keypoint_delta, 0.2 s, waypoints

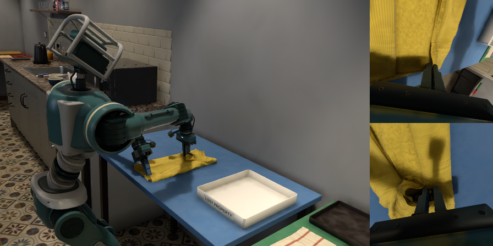R 42 682 1570, 7 100 6, -61 0 79, 12. L -132 684 1343, 38 77 -51, 47 -64 -61, 3. Base. Camera 1507, 2 31 95, 100 -5 0

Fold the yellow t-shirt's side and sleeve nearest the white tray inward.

R496500505508500491494500509 L496502505503497497499503503
